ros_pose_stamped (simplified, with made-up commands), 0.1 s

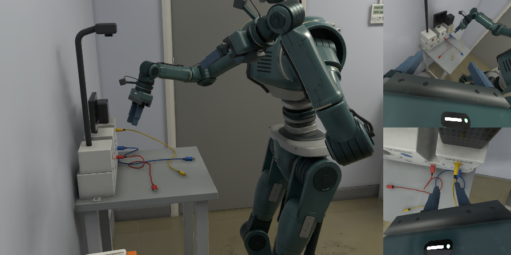R 542 -256 157, 38 14 -91, 36 -93 1, 37. L 316 280 447, 45 -74 -50, -84 -54 3, 110. Base. Camera 554 1237 576, -15 -94 -29, -99 17 -2
right_pose: {position: {x: 0.5417, y: -0.2564, z: 0.1572}, orientation: {x: -0.962, y: -0.179, z: -0.203, w: 0.035}}
right_gripper: {position: 0.0367}
left_pose: {position: {x: 0.3157, y: 0.2801, z: 0.4468}, orientation: {x: 0.763, y: -0.409, z: 0.433, w: 0.252}}
left_gripper: {position: 0.1100}
base: {forward: 0.0000, left: 0.0000, turn_left: 0.000}

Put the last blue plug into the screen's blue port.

right_pose: {position: {x: 0.5286, y: -0.2517, z: 0.1577}, orientation: {x: -0.945, y: -0.254, z: -0.200, w: 0.052}}
left_pose: {position: {x: 0.3154, y: 0.2801, z: 0.4466}, orientation: {x: 0.763, y: -0.409, z: 0.433, w: 0.252}}
base: {forward: 0.0002, left: 0.0000, turn_left: 0.000}
